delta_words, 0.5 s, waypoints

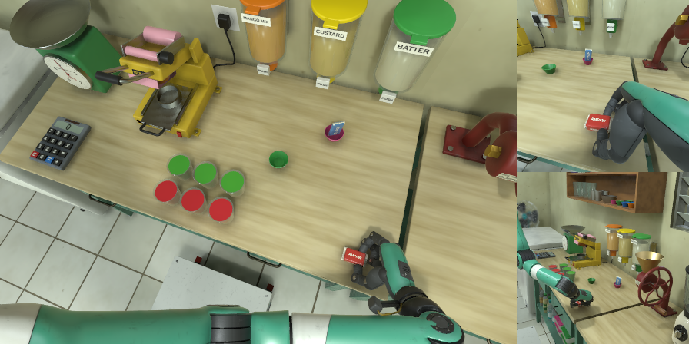R 188 809 93, -43 89 16, 41 4 91, 15, tips 25 32 133, 26 82 136, 9 54 86. Camera 827, -8 92 39, 100 9 0

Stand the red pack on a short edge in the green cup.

R left 45 up 33 away 68 tipnear 14 cw 2 tipright 14 close 15t500503499i501493498m500501495
